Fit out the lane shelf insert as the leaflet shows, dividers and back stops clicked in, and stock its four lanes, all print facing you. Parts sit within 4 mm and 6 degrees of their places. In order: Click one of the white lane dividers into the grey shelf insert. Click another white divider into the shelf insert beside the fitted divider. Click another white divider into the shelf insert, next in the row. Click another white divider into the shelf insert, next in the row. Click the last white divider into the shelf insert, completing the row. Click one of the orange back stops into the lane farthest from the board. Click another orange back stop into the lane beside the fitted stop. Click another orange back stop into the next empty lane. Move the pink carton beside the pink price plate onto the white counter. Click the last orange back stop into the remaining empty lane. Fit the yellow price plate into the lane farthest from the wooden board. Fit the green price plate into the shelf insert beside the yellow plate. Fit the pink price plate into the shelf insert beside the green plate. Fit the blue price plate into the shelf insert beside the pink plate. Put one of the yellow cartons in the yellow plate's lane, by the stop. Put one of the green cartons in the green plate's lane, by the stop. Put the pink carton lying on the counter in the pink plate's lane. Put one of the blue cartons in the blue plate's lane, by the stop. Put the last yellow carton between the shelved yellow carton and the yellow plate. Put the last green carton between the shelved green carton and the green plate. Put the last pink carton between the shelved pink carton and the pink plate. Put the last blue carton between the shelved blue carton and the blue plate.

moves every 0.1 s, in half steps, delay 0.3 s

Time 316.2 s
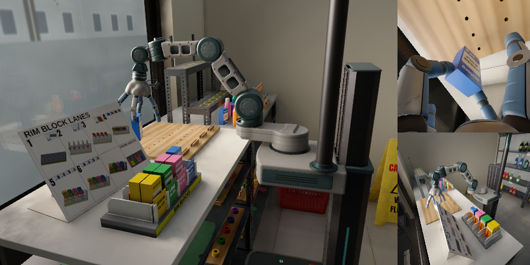C518 R429583576482598500498499400052t500465656i598500656m500536656r402500656e510517565

R569456426496516498500
R568462420496516498500
R568468418496516498500
R564472416496514500500
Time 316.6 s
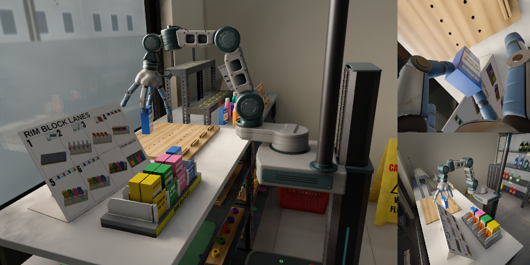C518 R444572561481598500487497401052t500465656i598500656m500536656r402500656e526508558

R562476413496514500500
R563480411498514498500
R561484409498514498500
R561488407498512498500
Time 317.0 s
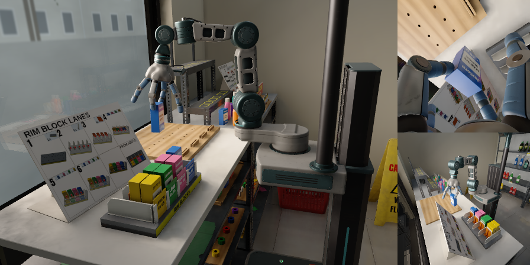C518 R458565544480598499476494403052t500465656i598500656m500536656r403500656e541505552

R559490407498508498500
R559494407498504498500
R557500407
R552514413
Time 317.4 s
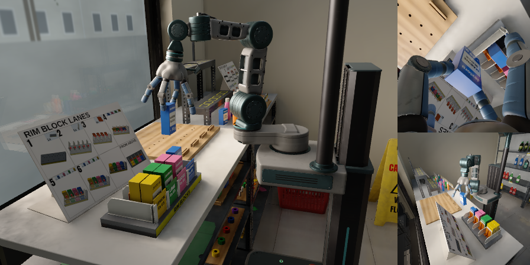C518 R471562525481598499467493406052t500465656i598500656m500536656r403500656e551505546

R548528420
R536544441
R524554460
R514552481
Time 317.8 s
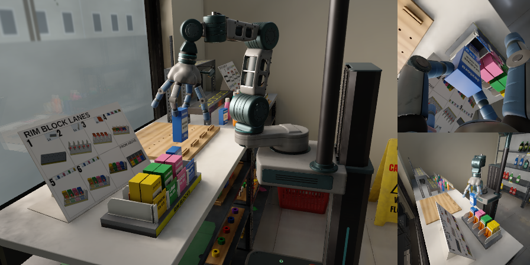C518 R483564506481598499466493406052t500465656i598500656m500536656r403500656e555506542

R505540494
R500520500
R500506502
hold
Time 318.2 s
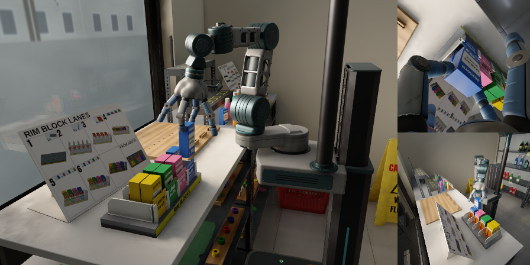C518 R487575498481598500466493406052t500465656i598500656m500536656r403500656e555507542

hold
hold
R492504503498500502500
R483510506
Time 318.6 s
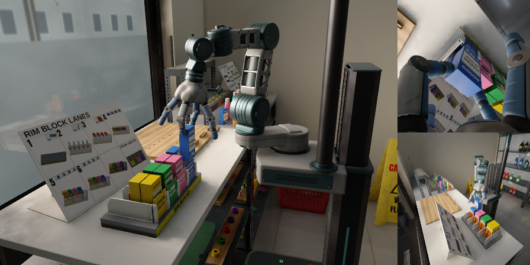C518 R487576498482598499466493406052t500465656i598500656m500536656r403500656e556507542

R483524508
R487536507498500502500
R494548503
R498556502
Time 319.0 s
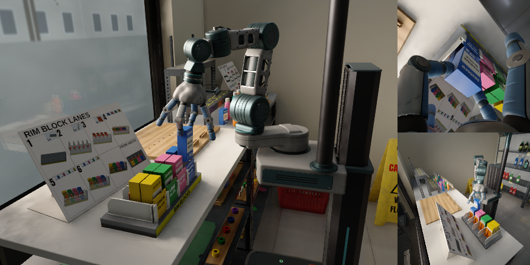C518 R485577499481598498466492406052t500465656i598500656m500536656r403500656e555507542

R500556500
R502550500
R502536502
R500522502
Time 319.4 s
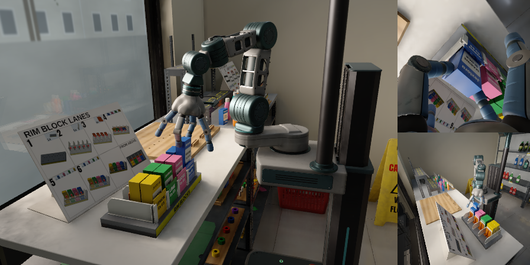C518 R484587500480598498466491406052t500465656i598500656m500536656r403500656e553506541

R500510500
hold
hold
R500500500t500514496m500475490
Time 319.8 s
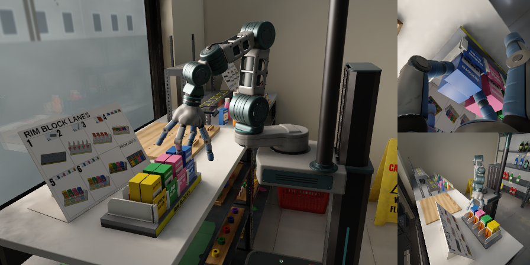C518 R484596500480598498466491406052t500465656i598500656m500536656r403500656e551506540

Rt500505499m500491498
Rt500499500m500501500
R500500500t500498500m500503500
hold
hold
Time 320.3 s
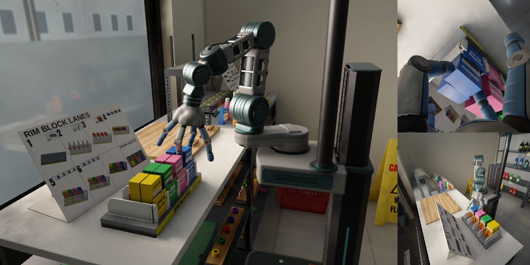C518 R484596500480598498466491406053t500464656i598500656m500536657r403500656e551506540

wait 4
R500498500
R500486500
R500470500
R502448500
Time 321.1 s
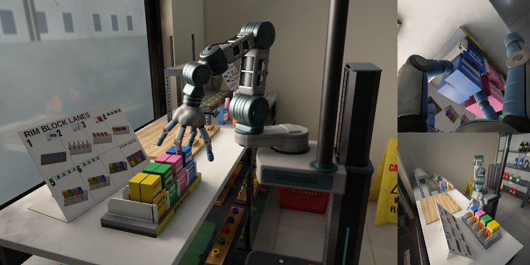C518 R484596500480598497466491406058t500462656i598500656m500539657r403500656e551506540

R506432499i502500499r498500499
R525432490t500498500i514500492m500501500r486500492
R544442482t500497501i520500488m500502501r485500491
R558454477t500497501i519500487r485500491
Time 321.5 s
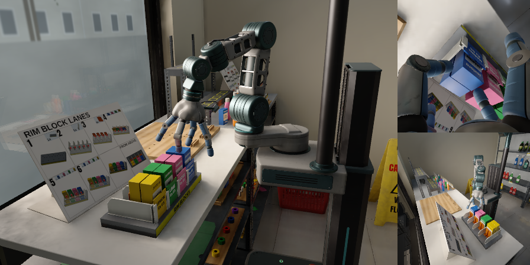C518 R484592500480598497466491406058t500462656i598500656m500539657r403500656e553506541

R564466478i512500490r486500490
R554478481i508500493r489500491
R536486485t500499500r492500493
R517494494i503500497
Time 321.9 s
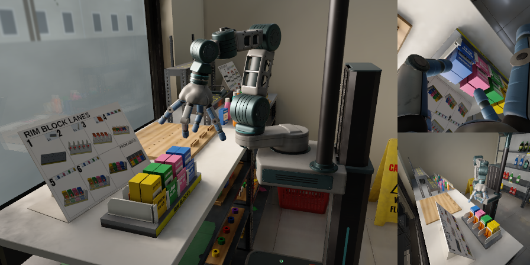C518 R492577497480598497466490407062t500460657i615500646m500541657r388500648e559508545

R506498499
hold
hold
hold
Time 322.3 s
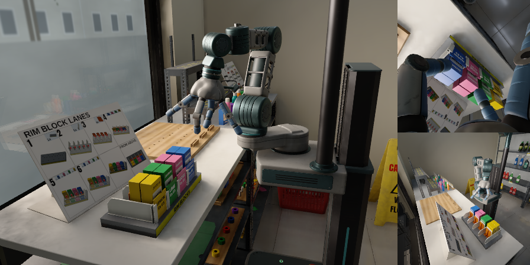C518 R500574494480598497466490406064t500459657i623500639m500541658r377500639e560510548

hold
hold
hold
hold
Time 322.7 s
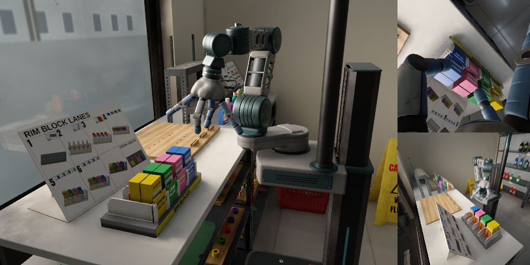C518 R500574494480598497466491406064t500458657i624500639m500541658r376500638e560510548

hold
hold
hold
hold
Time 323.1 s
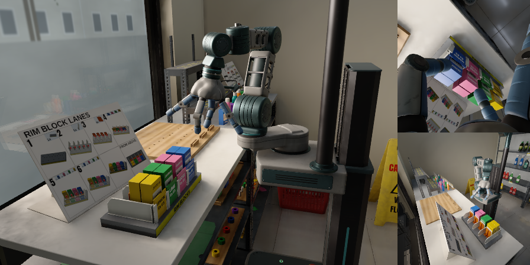C518 R500574494480598497466491406064t500458657i624500639m500541658r376500638e560510548

done
